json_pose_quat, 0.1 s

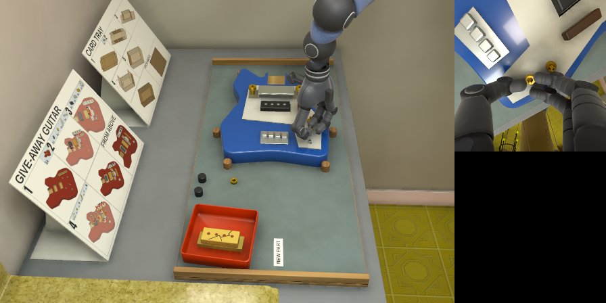R 669 -252 61, -1 0 -100, -41 -91 0, 7, tips 0 -17 158, 15 15 160, -15 9 159. Base. Camera 490 762 911, 29 -68 -67, -93 -35 -5
{"arm": {"position": [0.669, -0.252, 0.061], "rotation": [0.000, -0.977, 0.212, 0.004], "gripper": 0.007, "thumb": [0.000, -0.017, 0.158], "index": [0.015, 0.015, 0.160], "middle": [-0.015, 0.009, 0.159]}, "base": [0.000, 0.000, 0.000]}

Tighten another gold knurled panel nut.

{"arm": {"position": [0.670, -0.250, 0.061], "rotation": [0.001, -0.947, 0.321, 0.004], "gripper": 0.000, "thumb": [0.000, -0.013, 0.157], "index": [0.015, 0.010, 0.159], "middle": [-0.015, 0.008, 0.159]}}
